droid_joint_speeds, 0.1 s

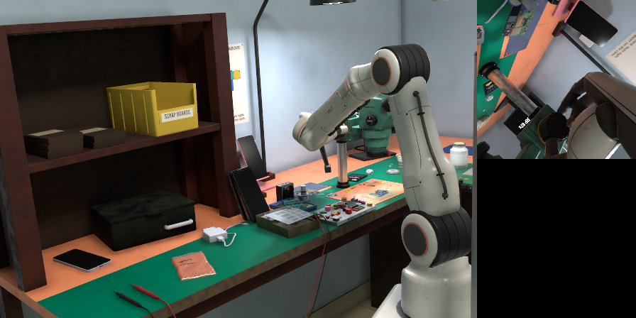R joints 34 11 111 77 -51 -135, 496 -547 206, -32 -95 -1, 93 -31 -20, 29, tips 23 32 156, 22 104 161, 9 62 106, -14 57 93, -30 55 84. Torso joints 269. Camera -201 1183 560, 52 -83 -22, -86 -51 -8

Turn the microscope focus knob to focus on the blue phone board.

[0.00, 0.00, 0.00, 0.00, 0.00, 0.00, 0.92, 0.002, 0.054, -0.020, 0.006, -0.052, -0.021, 0.000, -0.007, -0.016, -0.001, 0.001, -0.011, 0.001, 0.000, -0.015, 0.000]
